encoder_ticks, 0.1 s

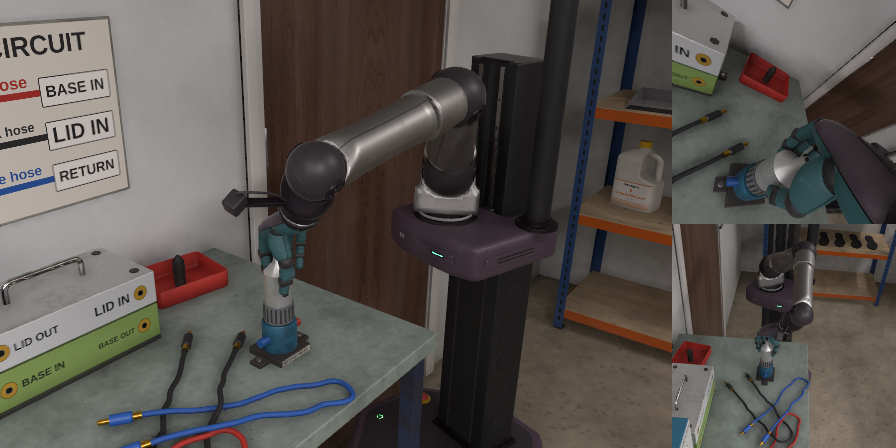R joints -47 54 -39 51 -3 99 115, 585 196 128, 0 0 -100, -15 -99 0, 35, tips 15 22 124, 21 72 126, 4 71 126, -13 64 121, -27 65 110. Torso joints 614. Base. Camera 1002 992 582, -51 -78 -37, -84 55 0
1513,2659,1603,2632,2017,3179,3357,35,15,22,124,21,72,126,4,71,126,-13,64,121,-27,65,110,614,0,0,2048

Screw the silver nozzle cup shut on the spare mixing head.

1511,2657,1604,2634,2014,3176,3352,19,17,40,120,20,59,123,4,65,124,-13,63,121,-27,65,110,614,0,0,2048
